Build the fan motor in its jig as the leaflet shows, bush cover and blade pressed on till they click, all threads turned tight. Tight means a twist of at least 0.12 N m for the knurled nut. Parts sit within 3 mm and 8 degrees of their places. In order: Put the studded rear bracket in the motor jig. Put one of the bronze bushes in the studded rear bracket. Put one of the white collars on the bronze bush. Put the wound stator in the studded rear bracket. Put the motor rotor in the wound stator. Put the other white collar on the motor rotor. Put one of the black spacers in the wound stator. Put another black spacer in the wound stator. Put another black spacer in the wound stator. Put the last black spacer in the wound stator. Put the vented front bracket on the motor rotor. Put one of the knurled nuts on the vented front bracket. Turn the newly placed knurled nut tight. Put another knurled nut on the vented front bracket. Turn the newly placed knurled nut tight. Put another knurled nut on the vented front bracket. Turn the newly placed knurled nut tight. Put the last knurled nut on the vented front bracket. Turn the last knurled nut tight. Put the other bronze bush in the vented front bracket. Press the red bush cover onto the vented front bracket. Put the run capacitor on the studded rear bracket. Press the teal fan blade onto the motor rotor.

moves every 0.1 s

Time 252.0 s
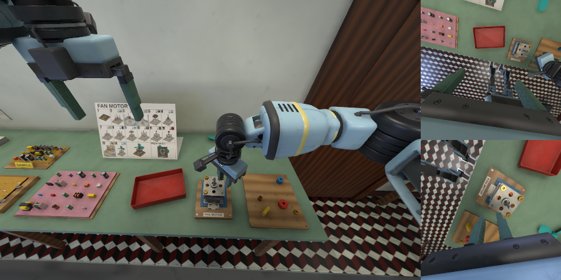C542 R512607316500600500431500572026e584541302 L447539310499600500600501497110e383520285 E502542

R554502493499473500500e550497480
R554508493500473500500
R554512493500473499500
R553516494499474499500
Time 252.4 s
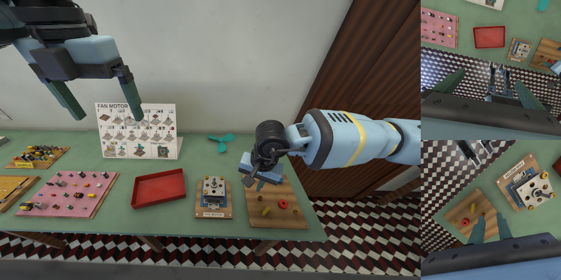C542 R536611313500600500408500538026e606542292 L447540310499600500600501497110e383520285 E502542

R552518494499474500500
R551520494500474500500
R550523494500475499500e533507468
R549525494500475499500e528506468
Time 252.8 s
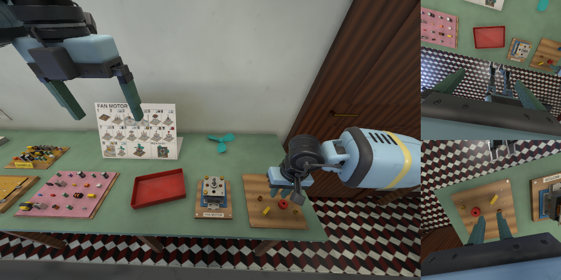C542 R558620310500600500400500501026e623546277 L447539310499600500600501497110e383519285 E502542

R547527494500476500500e526508467
R545528494500477500500
R541531494499479500500
R535530497500482500500
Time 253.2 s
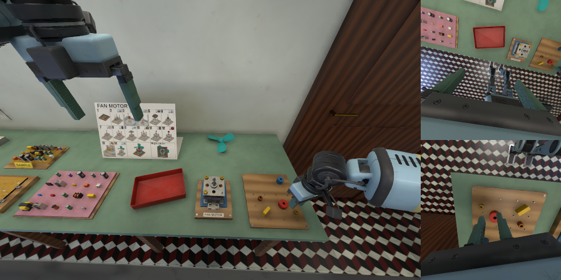C542 R577633308500600500405500468026e633550264 L447539310499600500600501497110e383520285 E502542

R523525498500488500500
R512517499500494500500
R505510499
R501505499
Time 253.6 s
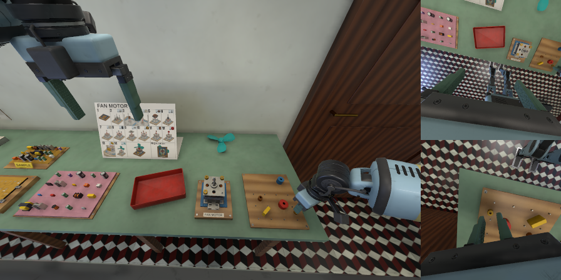C542 R582640308500600500408500460026e635553260 L447539310499600500600501497110e383519285 E502542

hold
hold
hold
R500510501
R501520502
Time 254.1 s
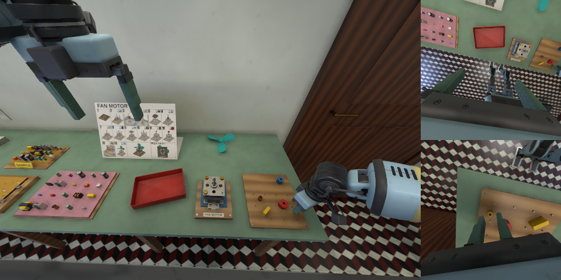C542 R582643308500600500408500460026e634554261 L447539310499600500600501497110e384519285 E502542

R501519501500499499500
R500512501
R500507501
R500504500e499498502
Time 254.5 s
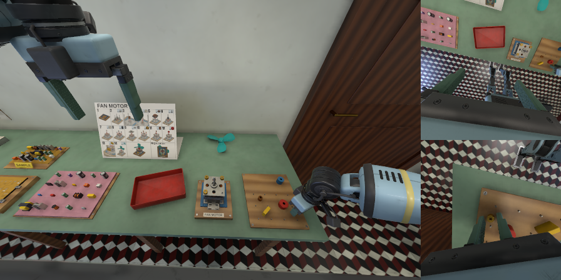C542 R582648308501600500409500459026e633556263 L447539310499600500600501497110e383519285 E502542

R500502500
hold
hold
R500500500500500500485
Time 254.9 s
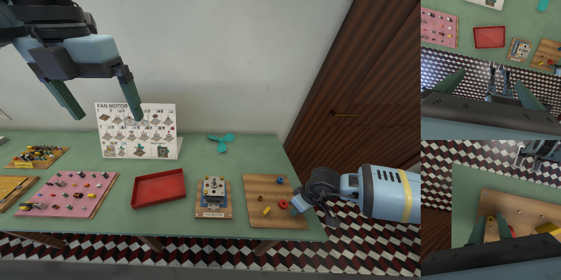C542 R582649308500600500409500459026e633556264 L447539310499600500600501497110e383520285 E502542

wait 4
R500500500500500500496
hold
hold
R500495500
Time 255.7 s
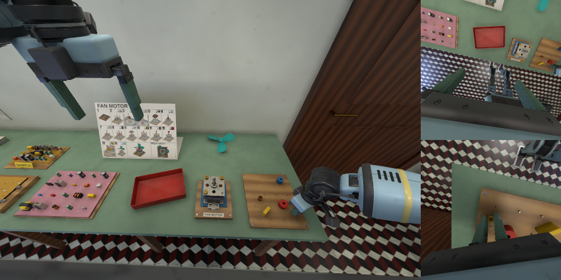C542 R582649308500600500409500459014e633556264 L447539310499600500600501497110e383520285 E502542

R499489500500498500500
R489479501500485501500
R479472503500470501500
R471472504499459500500
